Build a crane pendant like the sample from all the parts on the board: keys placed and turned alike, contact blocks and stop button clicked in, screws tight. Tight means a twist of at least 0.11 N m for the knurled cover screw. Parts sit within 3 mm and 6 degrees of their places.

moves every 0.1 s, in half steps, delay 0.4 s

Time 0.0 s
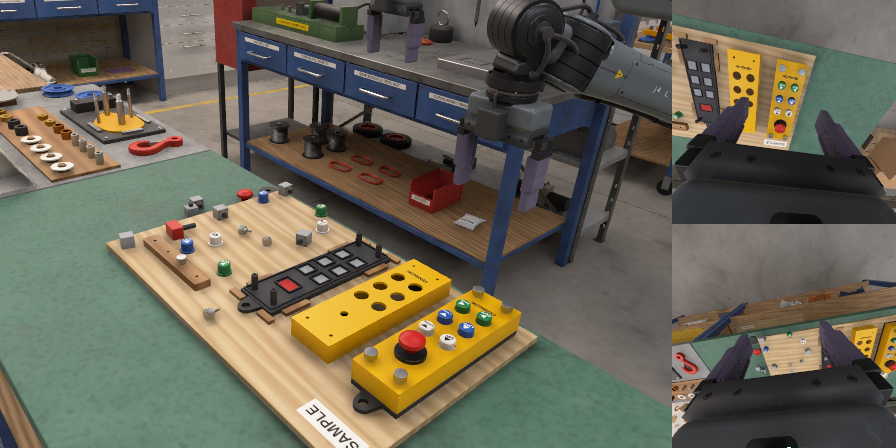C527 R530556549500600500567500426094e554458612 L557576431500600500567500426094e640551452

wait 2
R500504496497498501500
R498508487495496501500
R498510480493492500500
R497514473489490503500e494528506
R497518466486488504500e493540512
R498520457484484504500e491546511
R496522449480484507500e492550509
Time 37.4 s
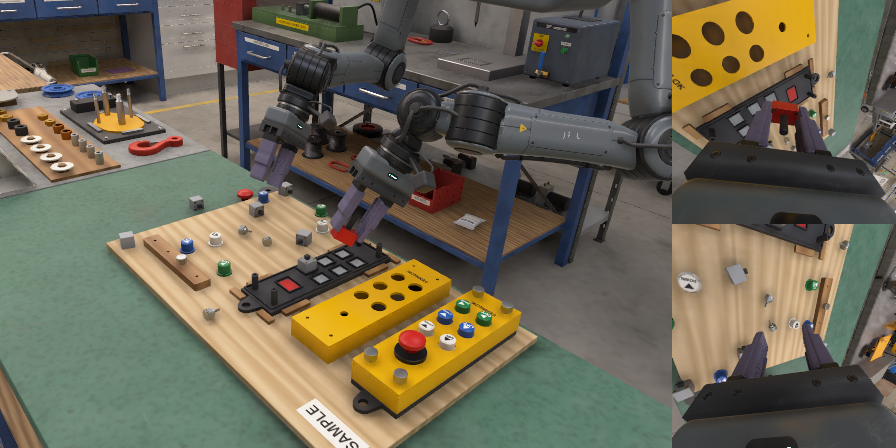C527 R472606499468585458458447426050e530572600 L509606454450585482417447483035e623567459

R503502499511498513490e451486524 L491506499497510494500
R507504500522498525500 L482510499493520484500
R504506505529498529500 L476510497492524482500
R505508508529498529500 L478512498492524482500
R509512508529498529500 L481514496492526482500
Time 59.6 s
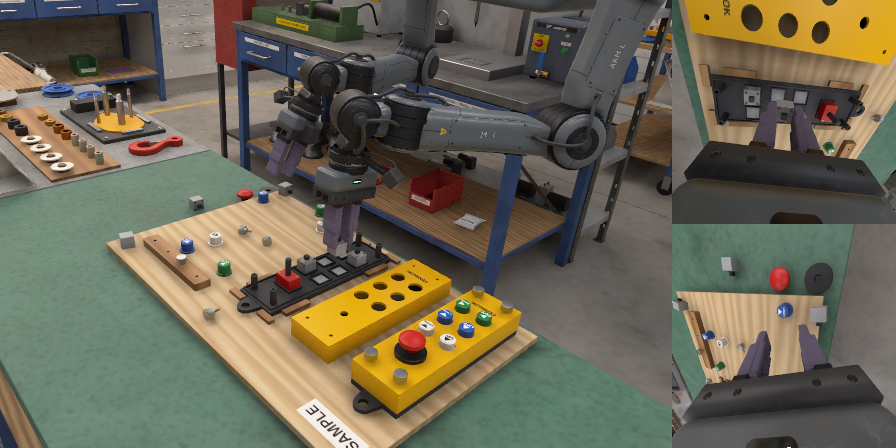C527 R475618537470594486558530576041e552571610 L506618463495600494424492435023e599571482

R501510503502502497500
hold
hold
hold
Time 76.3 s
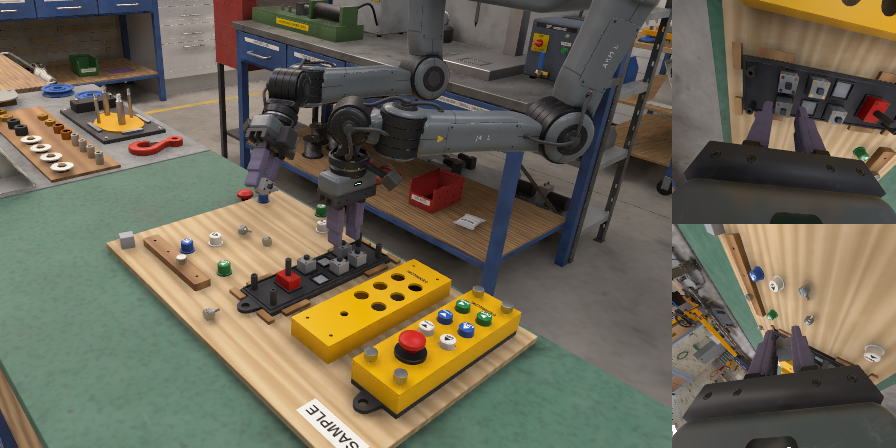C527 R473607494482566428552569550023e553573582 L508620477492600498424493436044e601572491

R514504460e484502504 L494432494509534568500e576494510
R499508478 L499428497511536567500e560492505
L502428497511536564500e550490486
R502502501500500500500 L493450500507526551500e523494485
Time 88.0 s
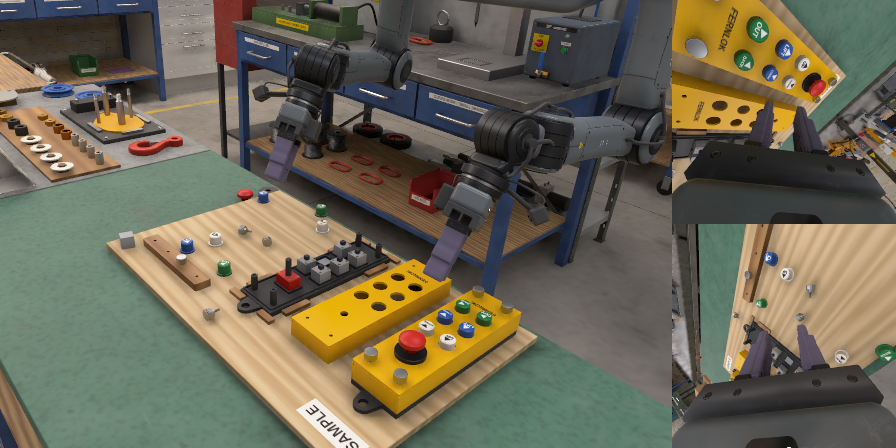C527 R478602491470585456510549587038e532570596 L543606423461585464471452417030e635573498

B500500551
B500500541
B500500530
B500500519
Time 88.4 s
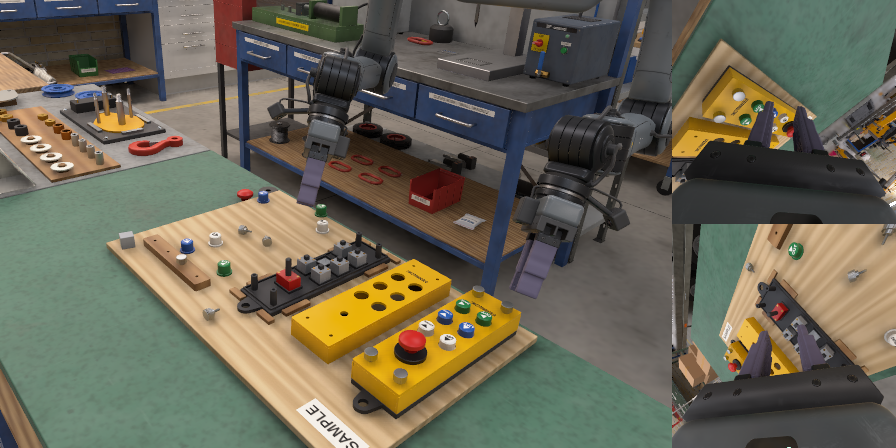C527 R494602468481585450491549587038e523570582 L572606415469585457490452413030e644573509

hold
hold
hold
hold
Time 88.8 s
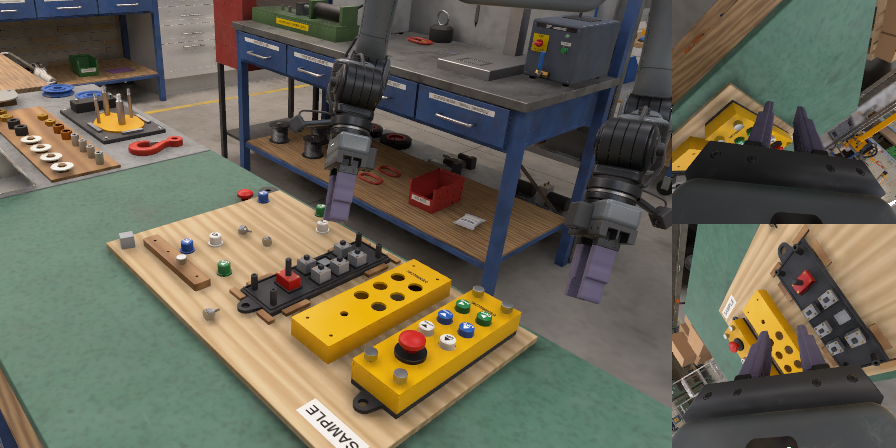C527 R505602456488585448479549585038e519570573 L590606414475585453501452412030e649573517

hold
R473506507504510500491
R441512514511522502500
R412516520515534502500
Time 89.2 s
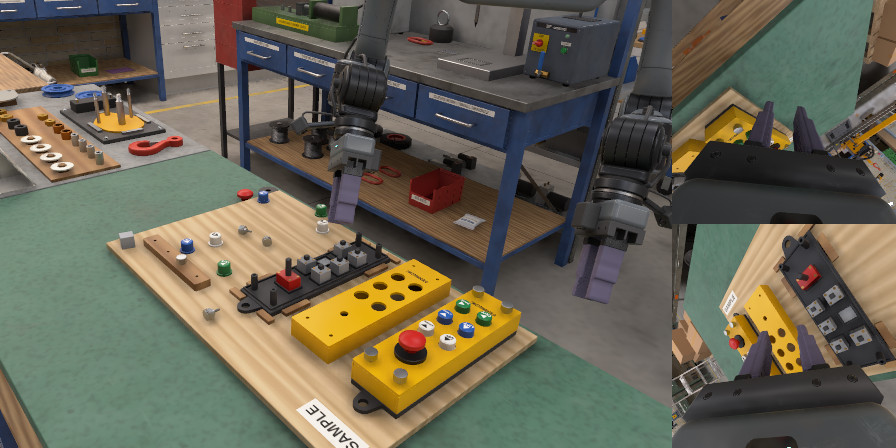C527 R506602455488585448478549584038e519571572 L591606414476585453502452412030e650573517

R393520527517542503500
R385522530516546505500
R382522530514548508500
R382520530513548510500
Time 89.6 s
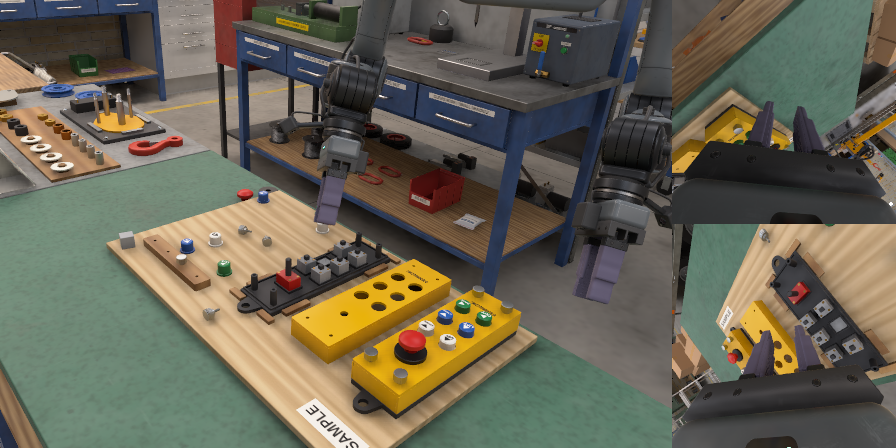C527 R497604457482587454488544589029e518571571 L591606414476585453503452412030e650573517

R383518529511546509500
R386520528505544499500
R389520527501542487500
R396524527498542476500
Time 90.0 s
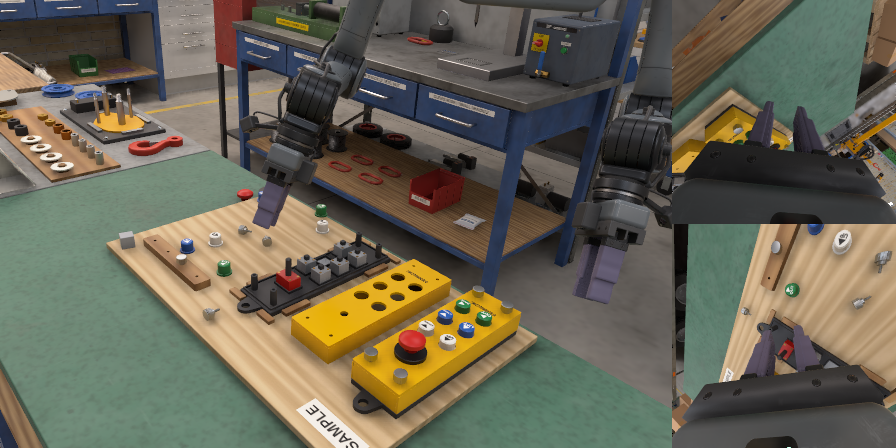C527 R472609463465590474519534592029e505569567 L591606414476585453503452412030e650573517

R397524525495540469500
R399524526497540466500
R399524526500542465500
R400522524502542469500
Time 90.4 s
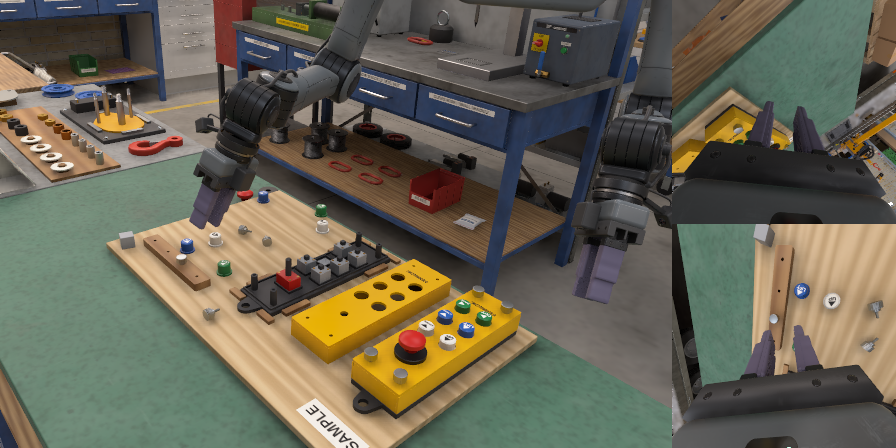C527 R446614470464593490551528581029e502569559 L591606414476585453503452412030e650573517

R408520522505538473500
R439524517504526481500
R472526509501512491500
R494518503
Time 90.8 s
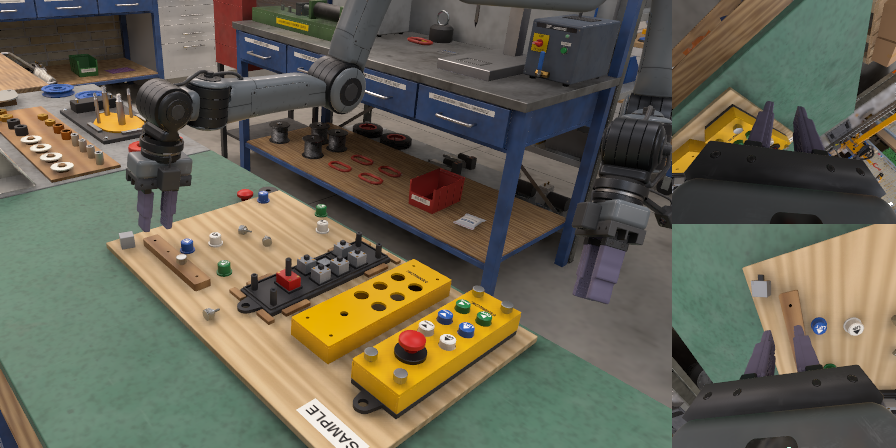C527 R424619475488599496580512559029e502568537 L591606414476585453503452412030e650573517

R500506500502500501500
hold
R500500500500500500500
hold
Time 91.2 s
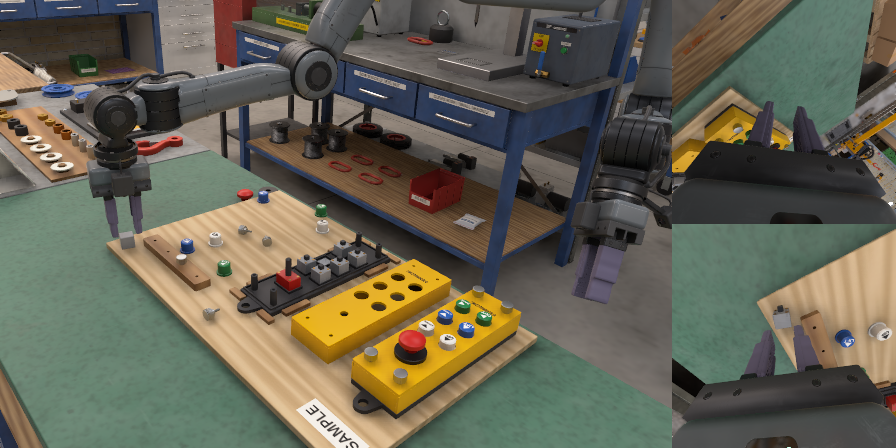C527 R412625478500600499589500545029e488560527 L591606414476585453503452412030e650573517

hold
hold
R499518502
R500536504500502500500
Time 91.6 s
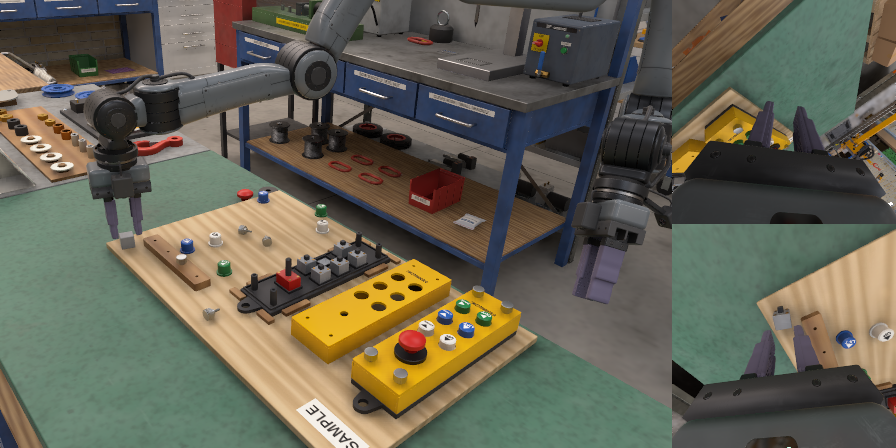C527 R412625478500600500589500545029e488559527 L591606414476585453503452412030e650573517

R501536503
R500528500500500500471
R498516499
hold
hold
